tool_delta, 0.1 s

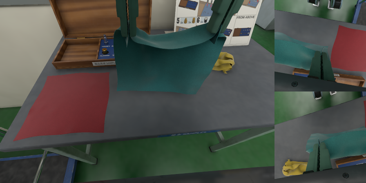R 135 86 207, 1 100 -9, -100 0 -3, 2. L -14 89 200, 0 100 -9, -100 0 -2, 2. Base. Head -4 53. Camera 354, 0 80 60, 100 0 0

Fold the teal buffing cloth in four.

R495500512500499500501 L495500512500500500499 B500500500
